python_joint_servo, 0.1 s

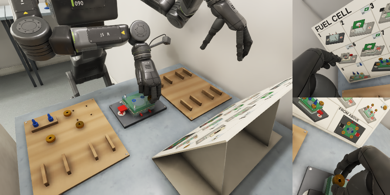R joints 69 7 -84 84 32 -89 89, 518 38 61, 0 1 -100, 97 -23 0, 17, tips 17 30 124, 24 61 125, 6 64 125, -10 41 57, -22 41 52. L joints 66 23 -36 82 24 -100 43, 618 226 234, 0 -1 -100, -94 -33 0, 96, tips 15 12 123, 21 -106 124, 4 -106 125, -13 -107 122, -28 -105 102. Torso joints 356. Base. Camera 889 -249 446, -63 45 -64, 56 83 3
right.servo_j([1.204, 0.128, -1.469, 1.469, 0.554, -1.559, 1.558])
right.gripper.move(0.017)
right.move_thumb(0.017, 0.030, 0.124)
right.move_index(0.024, 0.061, 0.125)
right.move_middle(0.006, 0.064, 0.125)
right.move_ring(-0.010, 0.041, 0.057)
right.move_little(-0.022, 0.041, 0.052)
left.servo_j([1.147, 0.399, -0.628, 1.424, 0.427, -1.752, 0.756])
left.gripper.move(0.096)
left.move_thumb(0.015, 0.012, 0.123)
left.move_index(0.021, -0.106, 0.124)
left.move_middle(0.004, -0.106, 0.125)
left.move_ring(-0.013, -0.107, 0.122)
left.move_little(-0.028, -0.105, 0.102)
torso.move(0.356)
base.move(0.000, 0.000, 0.000)

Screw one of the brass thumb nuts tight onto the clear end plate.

right.servo_j([1.209, -0.038, -1.445, 1.244, 0.586, -1.824, 1.929])
right.gripper.move(0.002)
right.move_thumb(0.016, 0.040, 0.122)
right.move_index(0.022, 0.056, 0.123)
right.move_middle(0.006, 0.057, 0.123)
right.move_ring(-0.010, 0.042, 0.056)
right.move_little(-0.021, 0.041, 0.051)
left.servo_j([1.149, 0.398, -0.628, 1.425, 0.426, -1.754, 0.757])
left.move_ring(-0.013, -0.106, 0.122)
